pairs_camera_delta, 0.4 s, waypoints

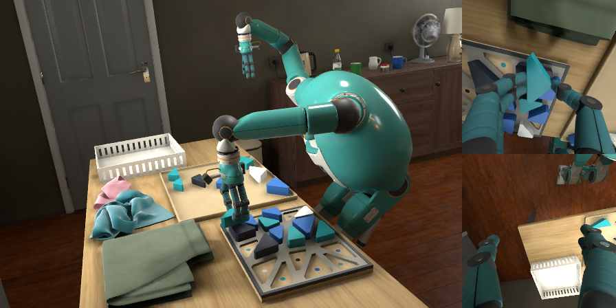R 77 -381 1893, 9 94 33, 16 31 -94, 126, tips 0 -75 146, 12 74 147, -12 74 147. L 8 157 1111, 8 94 32, -45 -25 85, 34, tips 0 26 145, 12 -25 146, -12 -25 146. Base. Camera 1361, -9 -94 -33

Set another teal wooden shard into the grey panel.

R: position x=+0 y=+0 z=+0 index index_x=+0 index_y=+0 index_z=+0 middle middle_x=+0 middle_y=+0 middle_z=+0 | L: position x=+22 y=+20 z=-58 rotation rx=-3.1 ry=-30.7 rz=-10.5 grip=-15 thumb thumb_x=+0 thumb_y=-9 thumb_z=-2 index index_x=+0 index_y=+7 index_z=-2 middle middle_x=+0 middle_y=+6 middle_z=-1 | base forward=+0 left=+0 turn_left=+0.0
